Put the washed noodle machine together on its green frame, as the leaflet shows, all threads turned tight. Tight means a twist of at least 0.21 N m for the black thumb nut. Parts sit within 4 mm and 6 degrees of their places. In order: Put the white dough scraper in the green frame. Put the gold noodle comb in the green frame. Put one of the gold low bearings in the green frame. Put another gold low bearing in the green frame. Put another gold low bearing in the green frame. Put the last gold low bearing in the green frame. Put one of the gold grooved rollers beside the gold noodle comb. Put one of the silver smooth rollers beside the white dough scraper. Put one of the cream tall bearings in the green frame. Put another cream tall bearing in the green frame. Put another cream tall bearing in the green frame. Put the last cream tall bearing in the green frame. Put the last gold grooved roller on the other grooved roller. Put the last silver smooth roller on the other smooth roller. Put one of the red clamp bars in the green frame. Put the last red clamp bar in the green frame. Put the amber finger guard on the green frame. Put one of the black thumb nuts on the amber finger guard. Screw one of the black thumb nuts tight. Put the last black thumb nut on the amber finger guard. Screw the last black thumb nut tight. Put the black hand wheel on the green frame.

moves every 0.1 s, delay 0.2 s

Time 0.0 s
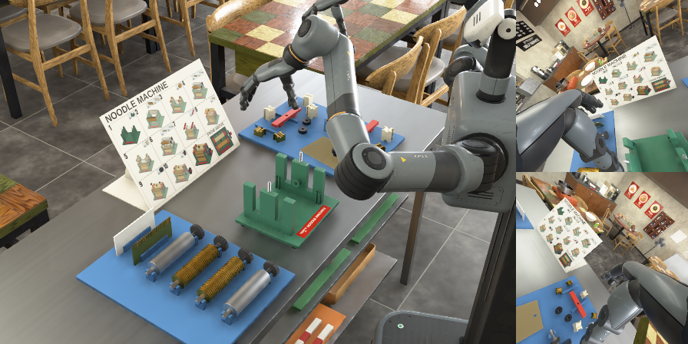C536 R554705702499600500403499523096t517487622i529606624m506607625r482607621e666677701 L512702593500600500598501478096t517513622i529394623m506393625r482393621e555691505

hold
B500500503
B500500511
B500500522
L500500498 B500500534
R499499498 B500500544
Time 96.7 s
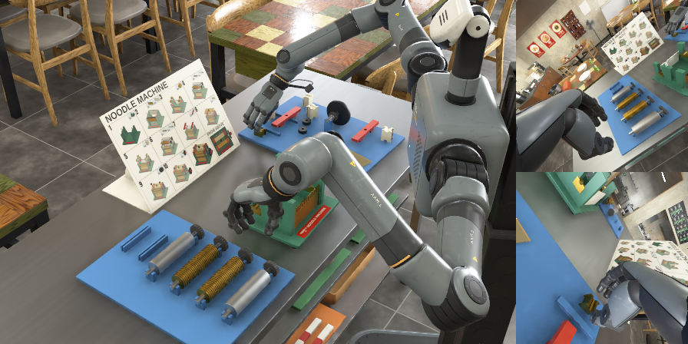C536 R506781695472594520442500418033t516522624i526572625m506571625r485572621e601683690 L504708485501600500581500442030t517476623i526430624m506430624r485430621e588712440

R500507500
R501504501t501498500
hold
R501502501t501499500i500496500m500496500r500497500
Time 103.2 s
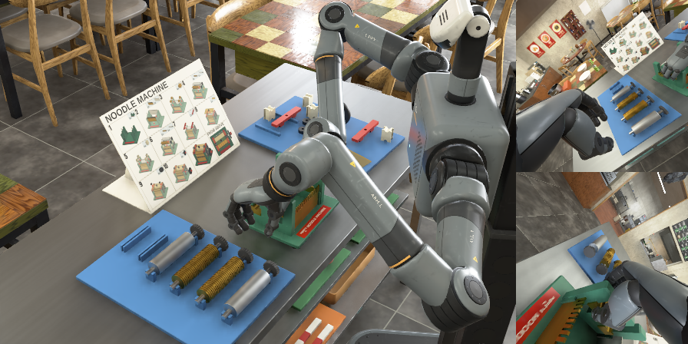C536 R518771574471594516445497416018t516527623i525562625m506562624r486558621e558683665 L504708485501600500581500442030t517476623i526430624m506430624r485430621e588712440

R500505500
hold
hold
Rt501509498i500495499m500496499
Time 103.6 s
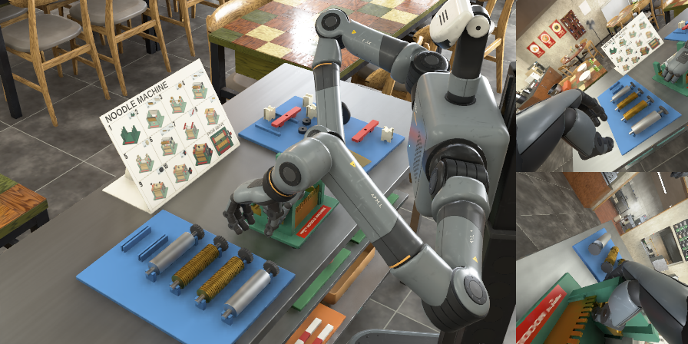C536 R518776574471594516445497416018t516527623i525562625m506562624r486558621e557687665 L504708485501600500581500442030t517476623i526430624m506430624r485430621e588712440

Rt500503500i500498500m500499500r500499500
Rt500499500i500501500m500501500r500501500
Rt500499500i500501500m500501500r500502500
R501500501t500499500i500502500m500502500r500502500
Rt500498500i500503500m500503500r500503500
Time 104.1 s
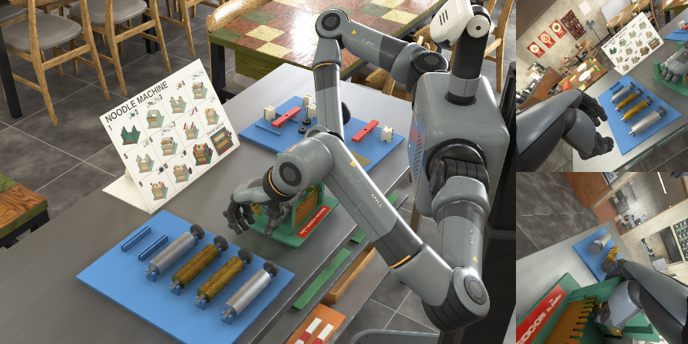C536 R518776574471594516445497416021t516525624i525563625m506563625r486559621e557687665 L504708485501600500581500442030t517476623i526430624m506430624r485430621e588712440

Rt500496500i501506500m500506500r499506500
R500500500t501497500i501506500r499509499
Rt501499500r499509500
hold
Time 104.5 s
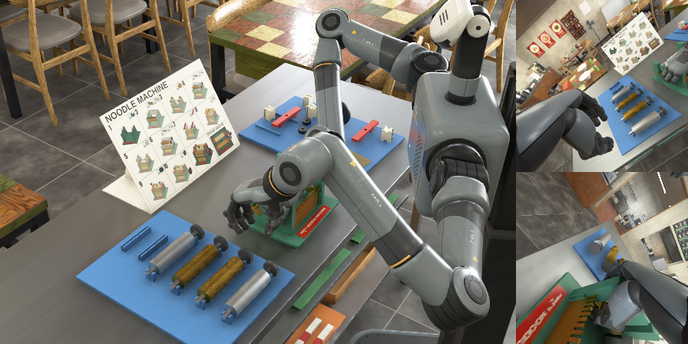C536 R518776574471594516445497417028t516523623i525568625m506568625r486564621e557687665 L504708485501600500581500442030t517476623i526430624m506430624r485430621e588712440

R500498500t500501500m500501500r500502500
R500489500
R500479499
R500474499e506477499
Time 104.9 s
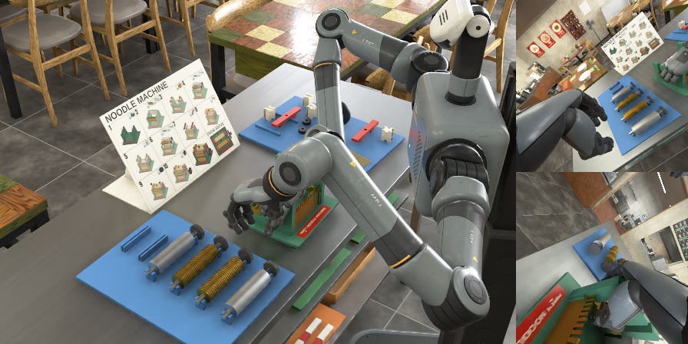C536 R518775574471594516445497417031t517523623i526571625m506570625r485571621e557687665 L504708485501600500581500442030t517476623i526430624m506430624r485430621e588712440

R501474500501500500500 L500502501t500504500i500497500m500497500r500497500
R501474500 L497510507t500509500i501491500m500491500r499491500
R500473501 L493520514t500509500i501491500m500491500r499491500
R500470501 L490529521t500507500
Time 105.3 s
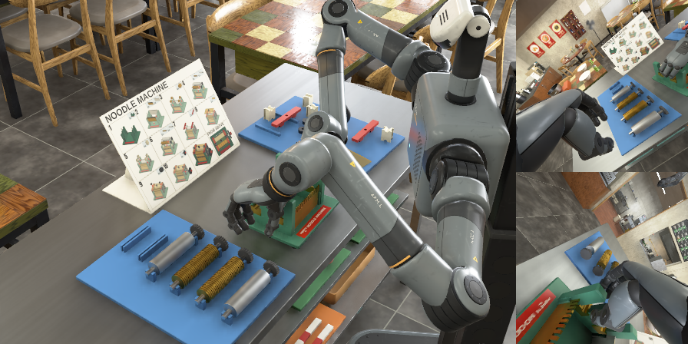C536 R518764574471594516445497417031t517523623i526571625m506571625r485571621e559679666 L503709486500600500581500442033t517478623i526428624m506428624r485428621e588712440

R499466502e516473501 L488535526
R496460507500501499500e523469503 L487538528
R492457515500503499500e530470508 L487539528
R486464528499505498500 L486538528
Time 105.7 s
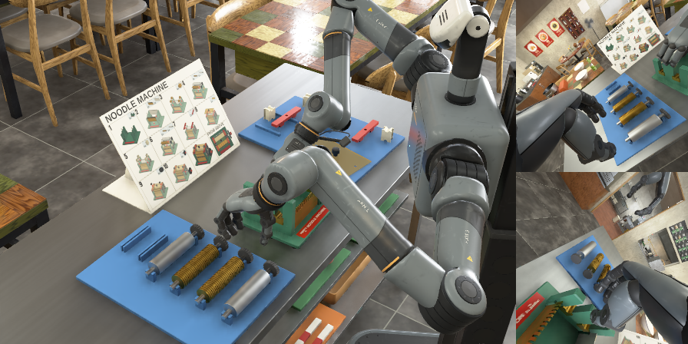C536 R518749575471594516445497417031t517523623i526571625m506571625r485571621e565669667 L499722495501600500581499442049t517486623i527420624m506420624r484420621e587713440

R479474539498507496500 L486538529
R476480545498508495500 L486539530501499501500
R476482546498508496500 L485539530
R478482547497508496500 L486539529
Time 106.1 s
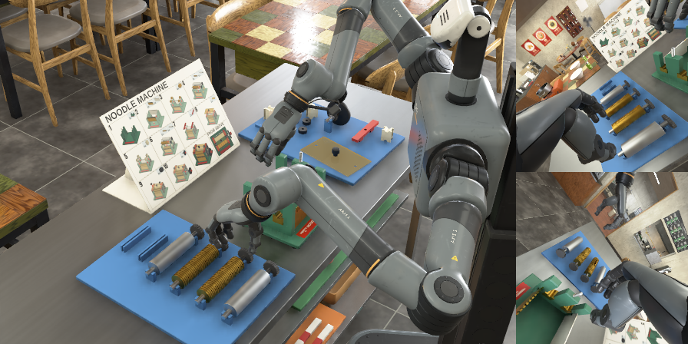C536 R511735588476596516438498422031t517523623i526571625m506571625r485571621e579660672 L493739508501600500581499442050t517487623i527420624m506420624r484420621e582716442

R481482547497509496500e523501511 L486538528
R487482549498509496500 L487538527
R492481550497509496500 L488536525
R499481550497509496500 L492530517
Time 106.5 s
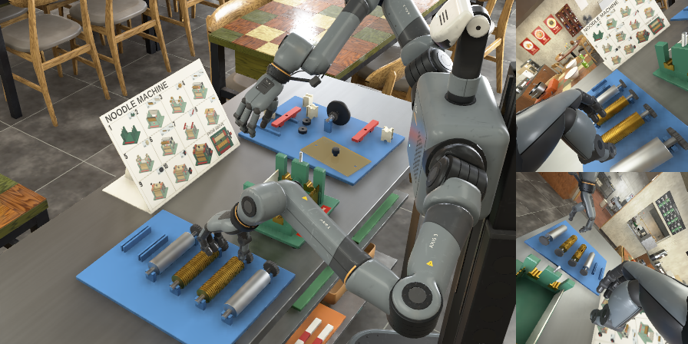C536 R502727609484598513429498430031t517523623i526571625m506571625r485571621e591661678 L486757520501600500582499443050t517487623i527420624m506420624r484420621e574725448

R506482550497509496500 L495521510
R513482549497509496500 L499511504
R518483548497509496500 L500503500
R522484547497509496500
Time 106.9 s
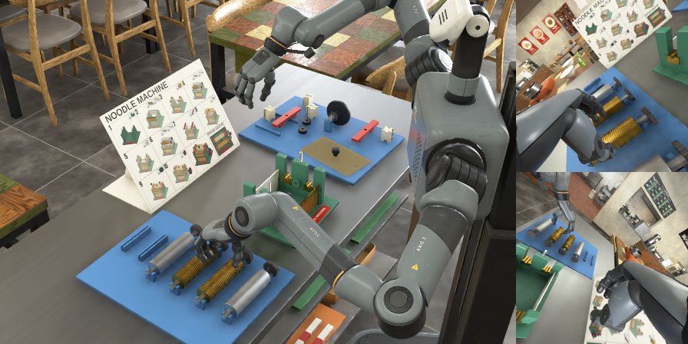C536 R503719631491599509420498440031t517523623i526571625m506571625r485571621e603666684 L483768527501600500582499443050t517487623i527420624m506420624r484420621e570732454

R525484546497508496500
R525485545497508497500
R524486542497508497500e525525503
R520489533498507497500e517519501
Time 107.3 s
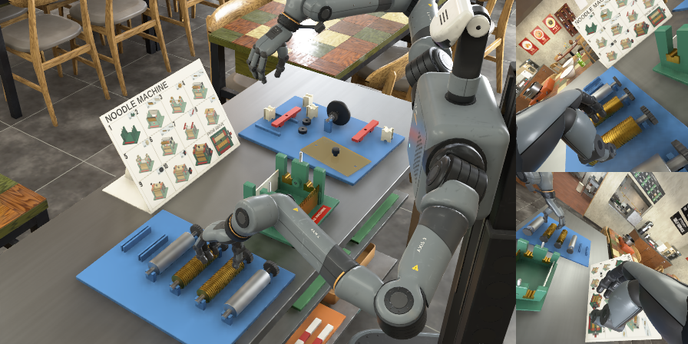C536 R514712652496600504413499451031t517523623i526571625m506571625r485571621e618676689 L483769527500600500582500443050t517487623i527420624m506420624r484420621e570733454

R513492523498505498500e510511500
R507497512
hold
R500500500501500499500
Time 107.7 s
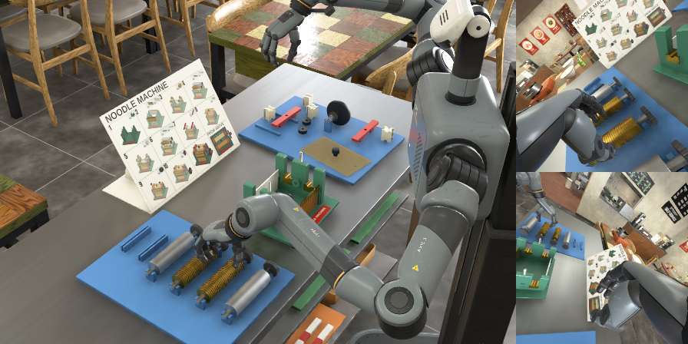C536 R521708664499600499409499459031t517523623i526571625m506571625r485571621e627684689 L483768527500600500582500443050t517487623i527420624m506420624r484420621e570733454

hold
L500502500
L499511500
L499521500500501501500
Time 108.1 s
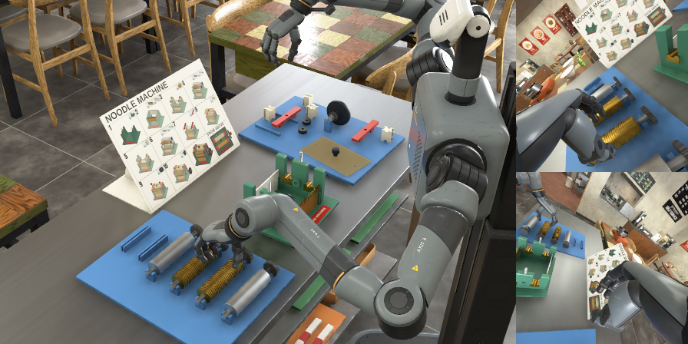C536 R522708665500600500409500459031t517523623i526571625m506571625r485571621e627684689 L483769527500600500582500443050t517487623i527420624m506420624r484420621e570733454

L499526500
L499526499
L500522500
L500516500
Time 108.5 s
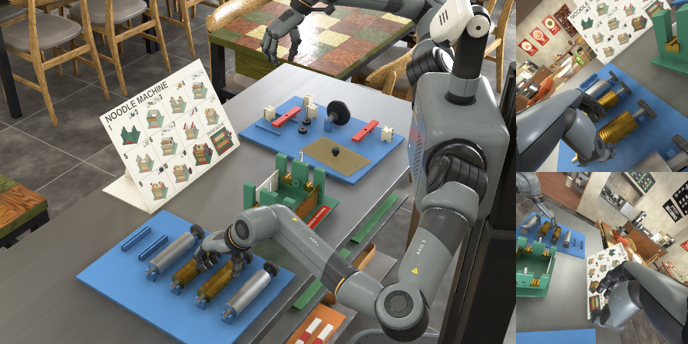C536 R522708665500600500409500459031t517523623i526571625m506571625r485571621e627684689 L483778527500600500581500442050t517487623i527420624m506420624r484420621e571736455

L500509500
hold
R500499500
Lt500496500i500502500m500502500r500503500
